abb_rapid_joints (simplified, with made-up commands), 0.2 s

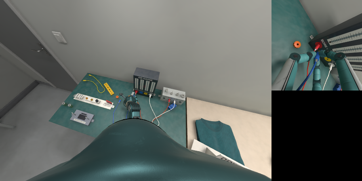R joints 3 -8 115 25 -65 59, 512 -18 893, 79 -30 -54, -7 -91 41, 7, tips 0 -10 150, 13 8 149, -8 5 149. Torso joints 716. Base. Camera 101 -5 1598, 55 -4 -83, -7 -100 0
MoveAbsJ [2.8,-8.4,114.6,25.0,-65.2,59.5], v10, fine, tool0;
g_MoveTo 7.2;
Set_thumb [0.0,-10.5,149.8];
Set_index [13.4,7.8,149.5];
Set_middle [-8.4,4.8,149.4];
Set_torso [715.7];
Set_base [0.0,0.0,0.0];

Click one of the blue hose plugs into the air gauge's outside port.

MoveAbsJ [7.3,-12.6,108.9,31.5,-51.8,43.0], v150, fine, tool0;
g_MoveTo 0.0;
Set_thumb [0.0,5.5,139.9];
Set_index [-2.6,-2.2,139.5];
Set_middle [9.6,-9.2,135.4];
